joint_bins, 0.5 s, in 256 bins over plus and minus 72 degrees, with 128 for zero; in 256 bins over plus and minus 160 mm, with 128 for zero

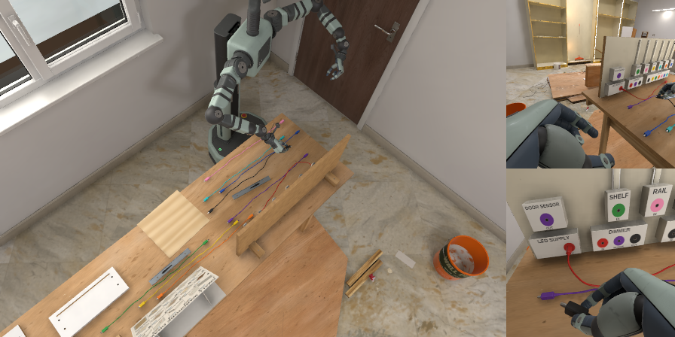R joints 40 84 100 118 0 27 -22, 464 -307 90, 41 65 -63, 71 -66 -22, 1, tips 13 30 105, 13 50 106, 6 37 57, -9 34 51. L joints 100 63 62 93 18 -42 -50, 490 191 222, -39 -68 -62, -87 50 0, 14, tips 13 -20 105, 13 -58 106, 5 -36 63, -8 -34 55. Torso joints 791. Base. Camera 766 -1427 1892, -20 44 -88, 88 48 5

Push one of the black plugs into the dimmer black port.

140 129 134 117 163 132 189 0 128 128 128 128 128 128 128 129 126 128 128 126 128 128 128 128 128 128 128 46 128 128 128 128 128 128 128 128 128 128 128 128 128 128 128 128
